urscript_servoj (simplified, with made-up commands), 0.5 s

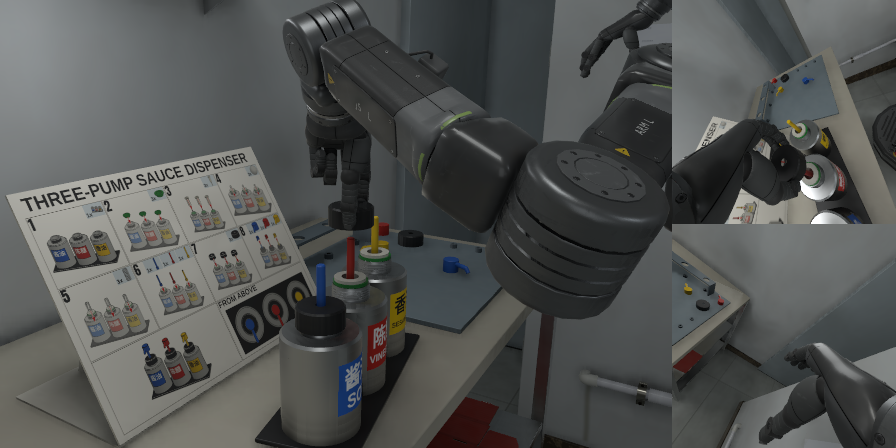R joints -55 145 54 47 138 -65 -31, 628 -315 371, 0 0 -100, 83 56 0, 96, tips 15 -12 123, 21 106 124, 4 106 125, -13 107 122, -28 104 102. L joints 112 128 -86 117 111 -85 -37, 189 508 233, 0 0 -100, -88 48 0, 49, tips 15 -16 125, 24 -79 125, 6 -80 126, -10 -43 56, -22 -42 51. Torso joints 329. Base. Camera -482 796 421, 89 -36 -27, -37 -93 0
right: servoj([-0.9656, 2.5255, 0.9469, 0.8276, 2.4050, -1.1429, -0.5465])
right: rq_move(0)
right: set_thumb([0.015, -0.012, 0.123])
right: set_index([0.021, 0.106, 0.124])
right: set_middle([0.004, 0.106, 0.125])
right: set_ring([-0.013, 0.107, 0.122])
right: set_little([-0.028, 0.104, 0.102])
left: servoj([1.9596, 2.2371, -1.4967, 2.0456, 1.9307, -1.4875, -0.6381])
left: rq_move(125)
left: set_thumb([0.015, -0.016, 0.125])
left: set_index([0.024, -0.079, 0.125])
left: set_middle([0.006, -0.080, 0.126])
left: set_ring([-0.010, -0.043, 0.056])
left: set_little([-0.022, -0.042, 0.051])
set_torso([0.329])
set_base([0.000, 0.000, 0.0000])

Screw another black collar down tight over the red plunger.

left: servoj([1.9534, 2.2721, -1.5822, 2.0455, 1.9016, -1.4311, -0.7092])
left: rq_move(164)
left: set_thumb([0.016, -0.033, 0.122])
left: set_index([0.023, -0.070, 0.125])
left: set_middle([0.006, -0.070, 0.124])
set_base([0.000, 0.000, -0.0003])
